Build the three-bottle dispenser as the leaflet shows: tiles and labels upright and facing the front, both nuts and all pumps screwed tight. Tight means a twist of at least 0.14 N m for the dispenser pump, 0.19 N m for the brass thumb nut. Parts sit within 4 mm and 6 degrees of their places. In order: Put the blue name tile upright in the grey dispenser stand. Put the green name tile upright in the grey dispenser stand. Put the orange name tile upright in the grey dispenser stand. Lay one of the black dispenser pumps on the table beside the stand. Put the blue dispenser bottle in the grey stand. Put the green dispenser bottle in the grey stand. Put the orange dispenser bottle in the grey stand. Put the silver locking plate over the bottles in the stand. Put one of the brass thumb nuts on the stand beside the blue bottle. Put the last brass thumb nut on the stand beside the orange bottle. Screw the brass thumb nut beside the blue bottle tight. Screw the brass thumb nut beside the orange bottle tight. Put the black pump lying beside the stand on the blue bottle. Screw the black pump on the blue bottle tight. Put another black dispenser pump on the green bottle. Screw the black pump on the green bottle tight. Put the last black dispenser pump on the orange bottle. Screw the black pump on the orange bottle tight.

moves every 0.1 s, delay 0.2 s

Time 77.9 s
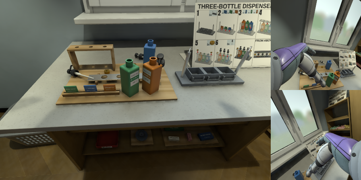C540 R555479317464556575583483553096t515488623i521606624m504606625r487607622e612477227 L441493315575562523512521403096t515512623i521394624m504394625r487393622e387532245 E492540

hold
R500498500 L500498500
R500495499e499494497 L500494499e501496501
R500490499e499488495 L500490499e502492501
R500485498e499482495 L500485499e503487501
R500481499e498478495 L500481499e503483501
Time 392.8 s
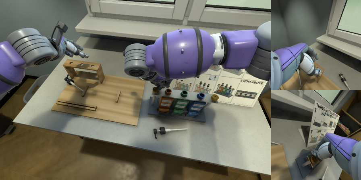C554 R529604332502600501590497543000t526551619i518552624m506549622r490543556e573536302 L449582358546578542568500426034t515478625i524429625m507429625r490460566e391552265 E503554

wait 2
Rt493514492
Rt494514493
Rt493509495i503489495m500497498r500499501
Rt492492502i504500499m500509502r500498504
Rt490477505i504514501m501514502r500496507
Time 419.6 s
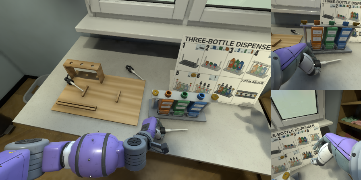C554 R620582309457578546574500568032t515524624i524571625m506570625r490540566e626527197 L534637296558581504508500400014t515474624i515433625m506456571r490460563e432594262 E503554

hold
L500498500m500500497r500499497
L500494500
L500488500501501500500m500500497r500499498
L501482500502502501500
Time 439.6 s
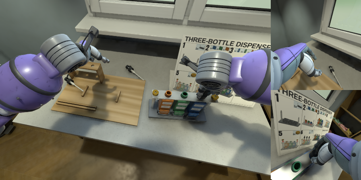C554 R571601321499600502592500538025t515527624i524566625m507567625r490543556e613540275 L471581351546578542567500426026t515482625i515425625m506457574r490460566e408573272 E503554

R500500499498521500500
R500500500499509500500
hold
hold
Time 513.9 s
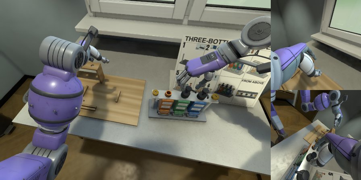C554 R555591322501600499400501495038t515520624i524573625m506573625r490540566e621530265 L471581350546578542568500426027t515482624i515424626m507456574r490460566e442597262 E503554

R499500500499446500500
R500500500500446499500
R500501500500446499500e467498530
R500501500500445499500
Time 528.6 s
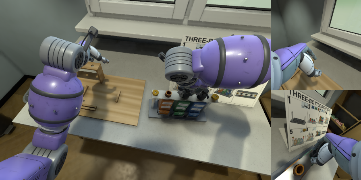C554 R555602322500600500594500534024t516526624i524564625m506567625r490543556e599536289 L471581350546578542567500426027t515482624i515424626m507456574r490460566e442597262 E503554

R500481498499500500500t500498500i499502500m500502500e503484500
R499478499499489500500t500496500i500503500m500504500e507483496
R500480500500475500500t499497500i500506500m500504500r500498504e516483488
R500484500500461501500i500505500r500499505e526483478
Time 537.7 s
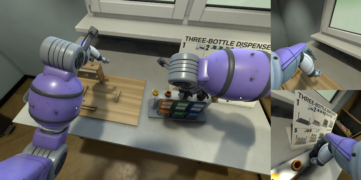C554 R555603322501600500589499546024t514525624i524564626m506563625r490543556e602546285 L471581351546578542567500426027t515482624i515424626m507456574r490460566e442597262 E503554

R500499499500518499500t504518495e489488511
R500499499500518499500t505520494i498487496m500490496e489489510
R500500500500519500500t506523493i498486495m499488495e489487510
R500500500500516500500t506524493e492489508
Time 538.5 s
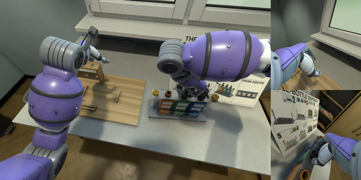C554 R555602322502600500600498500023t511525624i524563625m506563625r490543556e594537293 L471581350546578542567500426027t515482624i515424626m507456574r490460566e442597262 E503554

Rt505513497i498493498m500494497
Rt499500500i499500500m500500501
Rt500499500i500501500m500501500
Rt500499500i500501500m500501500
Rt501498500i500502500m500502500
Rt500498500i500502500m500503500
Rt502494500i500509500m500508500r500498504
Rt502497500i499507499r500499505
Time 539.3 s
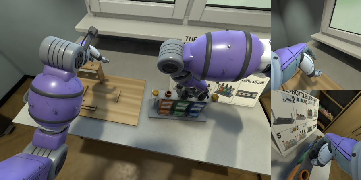C554 R555602322502600500600498500029t511522624i525566626m506566626r490543556e594537293 L471581350546578542567500426027t515482624i515424626m507456574r490460566e442597262 E503554

Rt503500500r500499505
Ri499501500r500499505
Rr500499505
Rr500499504
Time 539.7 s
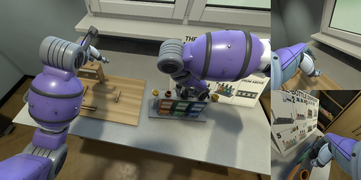C554 R555602322502600500600498500039t514519624i524573625m506573626r490542561e594537293 L471581350546578542567500426027t515482624i515424626m507456574r490460566e442597262 E503554

hold
hold
R500491501500500501500e500489501
R500482502500498502500e502477501
R500477502500489502500e504471499
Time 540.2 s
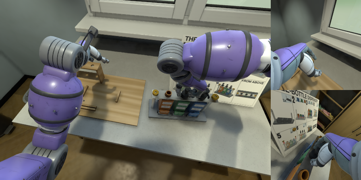C554 R555602322502600500600498500038t514520624i523573625m506573626r490540566e594537293 L471581350546578542567500426027t515482624i515424626m507456574r490460566e442597262 E503554

R500479500499477500500e511476494
R501484500500464500500e517481488
R500491500500455500500e524485482
R500497500500450500500e529488476
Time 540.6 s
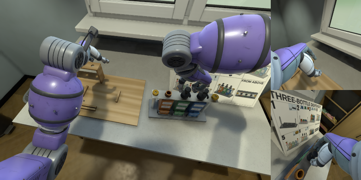C554 R555594322500600500599500517038t515520624i523573625m506573626r490540566e596527292 L471581351546578542567500426027t515482624i515424626m507456574r490460566e442597262 E503554

R500499500500449501500
R500500499500450501500
R501500499500450501500e533497459
R501500500500450500500
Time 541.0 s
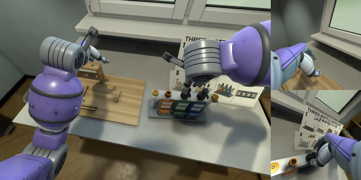C554 R555592322500600499564501577038t515520624i523573625m506573626r490540566e608522282 L471581351547578542567500426027t515482624i515424626m507456574r490460566e442597262 E503554

R500500500500451501500
R500500500500452501500e520500464
R501500500500453502500
R501504501500459502500
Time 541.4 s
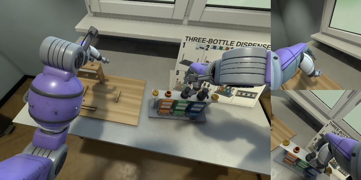C554 R555592322501600499497501600038t515520624i523573625m506573626r490540566e621521266 L471581351547578542567500426027t515482624i515424626m507456574r490460566e442597262 E503554

R501510502501467502500
R501516502501481501500
R501521501
R500521500
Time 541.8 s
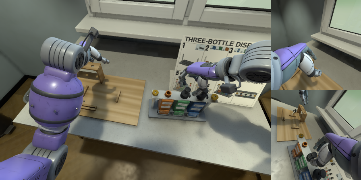C554 R555594322500600500440500580038t515520624i523573625m506573626r490540566e624521259 L471582351546578542567500426027t515482624i515424626m507456574r490460566e442597262 E503554

R500515500
R500509500
hold
hold
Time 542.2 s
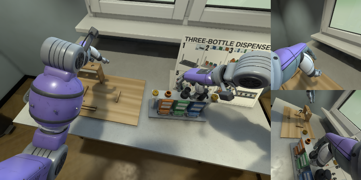C554 R555602322500600500436500577038t515520624i523573625m506573626r490540566e624524260 L471582351546578542567500426027t515482624i515424626m507456574r490460566e442597262 E503554

hold
Rt500504500i500495500m500494499
hold
Rt500504501i500495500m500494500
Rt500504500i500495500m500495500
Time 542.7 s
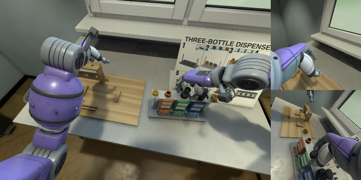C554 R555603322500600500436500577036t515521624i523572626m506572626r490540566e623524261 L471582351546578542567500426027t515482624i515424626m507456574r490460566e442597262 E503554

Rt500504500i500495500m500495500
Rt500500499i500497500m500501500
Rt501509498i500497499m500496498r500500499
Rt502520495i499492497m500492496r500500497
Rt502522494i499491497m500490496
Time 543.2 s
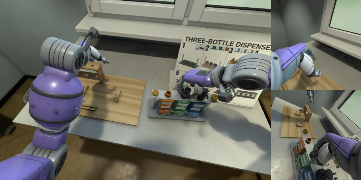C554 R555603322500600500436500577027t515524625i524566626m506566626r490540566e623524261 L471582351546578542567500426027t515482624i515424626m507456574r490460566e442597262 E503554

Rt502518495m500491497r500500497
R500500500500502500500t502518495r500500497
R500500500500508500500m499490497
R500500500500514500500t502519495r500500497
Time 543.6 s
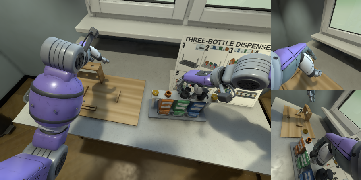C554 R555603322500600500436500577024t515527624i524566625m506566625r490540563e623524261 L471582351546578542567500426027t515482624i515424626m507456574r490460566e442597262 E503554

R499499500500517500500
R500499500500517500500r500501497
R500500500500517500500t506521494i498490497m500488495
R500500500500515500500t508524492i498489496m500486494r500501498
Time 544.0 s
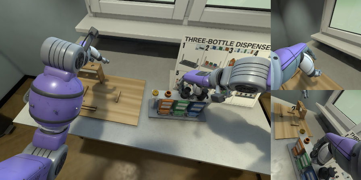C554 R555603322500600500450500587024t512527624i524565625m506566626r490540559e624527260 L471582351546578542567500426027t515482624i515424626m507456574r490460566e442597262 E503554

R500499500500511500500t509524492i497488496r500501498
R500499500500507500500t510524492r500501499
R500499501501506500500r500501499
R500499500501506499500
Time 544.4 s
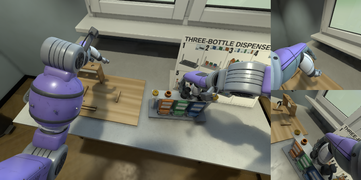C554 R555603322499600500469500595023t510527624i525565625m507566625r490542557e623529261 L471582351546578542567500426027t515482624i515424626m507456574r490460566e442597262 E503554

R500499500500507499500t511524492
R500499500500507500500
R500499500500506500500
R500499500500506500500t512525492
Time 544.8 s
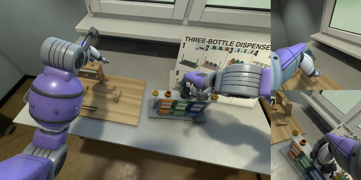C554 R555603322500600500477500597023t511527624i524565625m507566625r490543556e623530262 L471582351546578542567500426027t515482624i515424626m507456574r490460566e442597262 E503554

R500499500500506500500
R500499500500506500500
R500499500500506500500
R500500500500499500500t513525491m499486494
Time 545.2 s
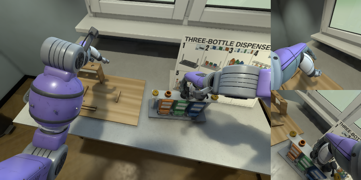C554 R555603322499600500484500599023t511527624i524565625m507566625r490543556e622530263 L471582351546578542567500426027t515482624i515424626m507456574r490460566e442597262 E503554

hold
hold
hold
Rt513525491i497487496
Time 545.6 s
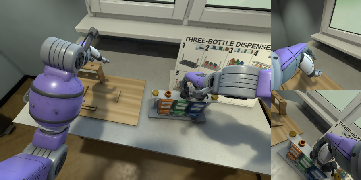C554 R555603322499600500484500599023t512527624i524565625m507566625r490543556e622531263 L471582351546578542567500426027t515482624i515424626m507456574r490460566e442597262 E503554

Rt509516496i498491498m499491497
Rt502504499i500498499m500498499
Rt500499500i500501500m500501500
Rt500499500i500501500m500501500
Rt501499500i500502500m500502500
Rt501498500i500502500m500502500
Rt502494500i500506500m500506500r500499502
Rt502495500r500499505
Rt502497500r500499506
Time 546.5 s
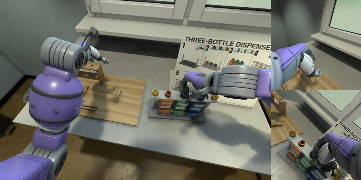C554 R555603322499600500485500599030t512524624i524569625m507569625r490543556e622531263 L471582351546578542567500426027t515482624i515424626m507456574r490460566e442597262 E503554

Ri499501500r500499506
Rr500499505
Rr500499504
hold
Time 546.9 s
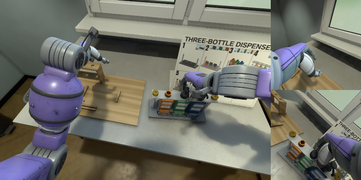C554 R555603322499600500485500599039t514520624i524573625m507574626r490541563e622531263 L471582351546578542567500426027t515482624i515424626m507456574r490460566e442597262 E503554

hold
R500499500500496500500 L495502501501503502500t501501500i500499500
R500498500500492500500 L489505501501506505500
R500495500500487499500 L479510502502511510500t500501500
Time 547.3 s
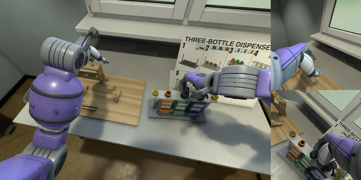C554 R555603322499600500485500599039t514520624i523574625m507574626r490540566e622531263 L471582351546578542567500426027t515482624i515424626m507456574r490460566e442597262 E503554

R500491500500484499500 L469515503503517514500
R500485500500483500500 L462519503504522517500
R501480499500485500500 L457521504505524520500
R508476499500493502500 L455522504506525521500
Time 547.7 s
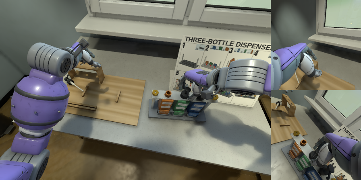C554 R555600322500600500465500594039t514520624i523574625m507574626r490540566e623529261 L461587352541584536550513414028t515483624i515423626m507456574r490460566e431596258 E503554

R515477497501503505500 L455522504506526520500
R527481494502512509500 L455522503505526521500
R537486492502519511500 L455522503505526521500
R546490490502524514500 L455523503505526521500
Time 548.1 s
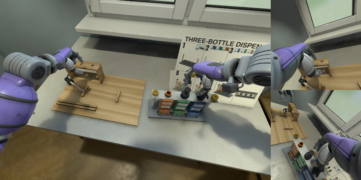C554 R559591321495600501460497592039t514520624i523574625m507574626r490540566e627526253 L441597353526592530509529405028t515483624i515423626m507456574r490460566e409586249 E503554

R550494489502527515500 L456523503506525520500
R552495488503528516500 L459521503505523519500
R552495488503529516500e497511444 L464517503504520517500e491484504
R552495488503529516500e493513449 L475512502503514512500e496492505
